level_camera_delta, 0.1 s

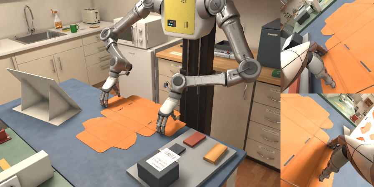R -215 729 1374, 9 99 9, -68 13 -72, 104, tips 9 -10 133, 25 112 135, 7 112 135, -11 113 131. L 95 729 1082, 9 99 9, 68 -13 72, 104, tips 9 10 133, 25 -112 135, 7 -112 135, -11 -113 131. Base. Camera 1592, -3 45 89, 100 6 0

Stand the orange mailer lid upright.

R509503510501500499500t500500500i500500500m499498501r500500500 L508502509501500499500t500500500i500500500m499502500 B500500500
